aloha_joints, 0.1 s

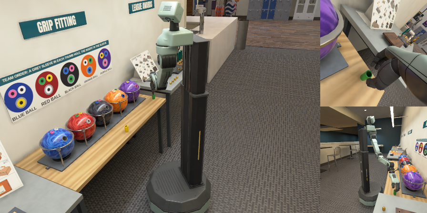R joints 96 39 50 -9 -53 15, -1 -743 73, 0 0 -100, -30 -95 0, 45, tips 20 24 149, 31 88 150, 8 88 150, -13 49 79. Torso joints 660. Base. Camera 552 1426 1100, -24 -85 -48, -96 29 -4
[1.669, 0.672, 0.877, -0.163, -0.919, 0.264, 0.39, 0.020, 0.024, 0.149, 0.031, 0.088, 0.150, 0.008, 0.088, 0.150, -0.013, 0.049, 0.079, 0.660, 0.000, 0.000, 0.000]

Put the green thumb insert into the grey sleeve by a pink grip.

[1.668, 0.674, 0.862, -0.165, -0.906, 0.268, 0.38, 0.020, 0.025, 0.149, 0.030, 0.088, 0.150, 0.008, 0.087, 0.150, -0.014, 0.049, 0.079, 0.660, 0.000, 0.000, 0.000]
